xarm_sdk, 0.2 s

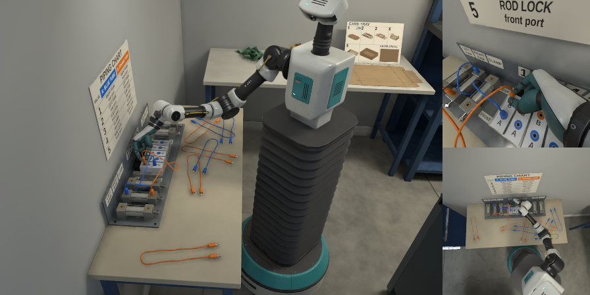R 592 -375 940, 29 53 -80, 84 -54 -6, 0, tips 21 38 124, 18 59 126, 6 45 62, -10 43 56, -22 42 51. Base. Camera 1092 662 1864, -53 -58 -61, -75 66 2
arm.set_servo_cartesian([591.9, -375.5, 940.1, -175.9, -36.9, 54.8])
arm.set_gripper_position(0)
arm.move_thumb(20.8, 37.6, 123.5)
arm.move_index(17.8, 59.4, 125.6)
arm.move_middle(6.1, 45.2, 62.4)
arm.move_ring(-9.8, 42.9, 56.1)
arm.move_little(-21.9, 41.6, 50.7)
base.move(0.0, 0.0, 0.0)

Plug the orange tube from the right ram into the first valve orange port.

arm.set_servo_cartesian([592.5, -375.7, 940.6, -175.6, -36.8, 54.7])
arm.move_thumb(20.5, 61.2, 112.8)
arm.move_index(20.4, 34.0, 113.9)
arm.move_middle(6.1, 45.2, 62.3)
arm.move_ring(-10.0, 42.3, 55.9)
arm.move_little(-21.6, 41.6, 50.6)
base.move(-0.1, -0.2, 0.0)
